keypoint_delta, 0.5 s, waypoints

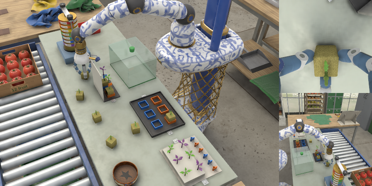R -308 1069 1256, 0 100 1, -70 0 -72, 37, tips 0 -27 146, 24 15 146, -21 12 146. Base. Camera 1105, 0 70 72, 100 0 0

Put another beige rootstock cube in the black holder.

R500479500489501489511500511t500503499i496497499m503498498 B500500500
